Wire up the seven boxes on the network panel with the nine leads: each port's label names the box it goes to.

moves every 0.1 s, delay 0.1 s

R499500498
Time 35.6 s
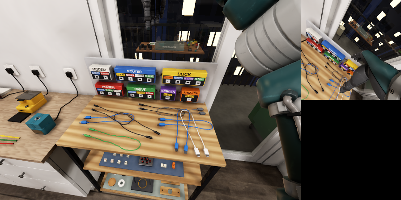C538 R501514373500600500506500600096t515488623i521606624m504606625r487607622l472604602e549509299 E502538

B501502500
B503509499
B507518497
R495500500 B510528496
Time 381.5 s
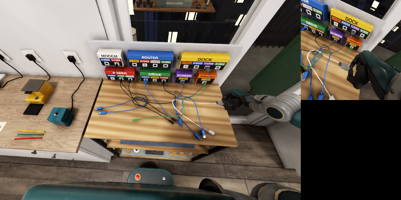C557 R588627326471595508521498598000t517537606i519552608m507545562r490543556l478542551e623550227 E503557

R502495507500520499500
R502495508500519499500
R502495508500519499500
R502495508500520499500
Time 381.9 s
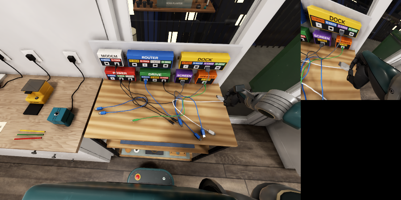C557 R589625330476596516548497588000t517537606i519552608m507545562r490543556l478542551e624553231 E503557

R501496508500520499500
R500496508500519499500
R500497508500519500500
R501497508500519499500e498509522
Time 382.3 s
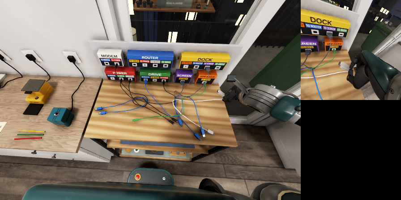C557 R590624334483596522571497570000t517537606i519552608m507545562r490543556l478542551e623558238 E503557

R501498508500519499500
R501498509500519499500
R500499508499519499500
R500498509499519499500
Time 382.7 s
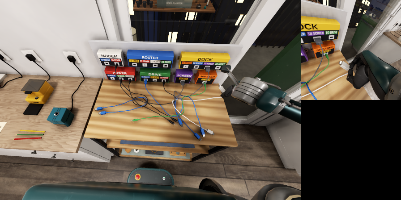C557 R592623338489596526587497550000t517537606i519552608m507545562r490543556l478542551e622561246 E503557

R500499509499519500500
R500500509499519500500
R500499509500519499500
R500499509500519499500
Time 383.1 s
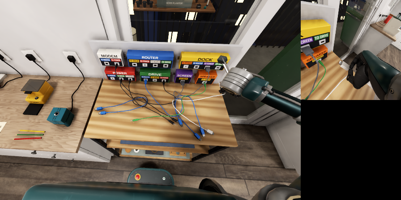C557 R593623343498596527598497519000t517537606i519552608m507545562r490543556l478542551e618568261 E503557

R500500509499519499500
R500500510499519499500
R500500511500517500500
R500501513500514500500e487503522
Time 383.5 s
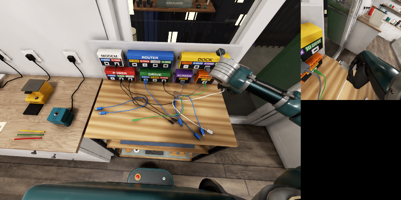C557 R594623347506596526600496491000t517537606i519552608m507545562r490543556l478542551e612572271 E503557

R501501515499510499500e488501520
R501501516500505499500
R500501515500502500500
R500499511
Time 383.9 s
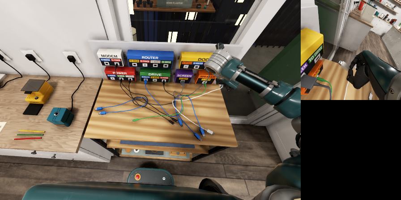C557 R595624353510597524598496479000t517537606i519552608m507545562r490543556l478542551e609573277 E503557

R499499506
R499499502
hold
R499499500
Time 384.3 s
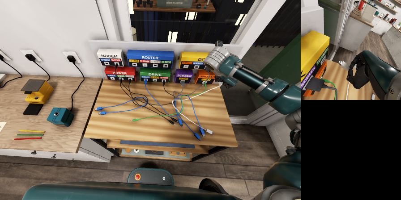C557 R595624357509597524597496478000t517537606i519552608m507545562r490543556l478542551e607573280 E503557

hold
hold
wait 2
R500498505499496501500
R500496511498493503500
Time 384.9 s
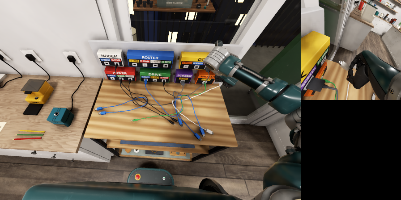C557 R595624358508597524598496481000t517537606i519552608m507545562r490543556l478542551e607573280 E503557

R500495514497489504500
R500496514496486505500
R500496512496486504500
R500496510497489503500
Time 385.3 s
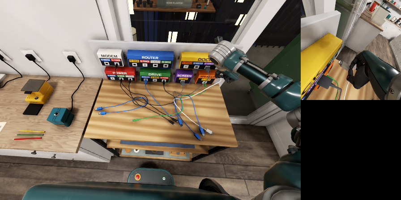C557 R595623363499598519600502496000t517537606i519552608m507545562r490543556l478542551e607572280 E503557

R499496508498494502500
R499497506
hold
R499499500
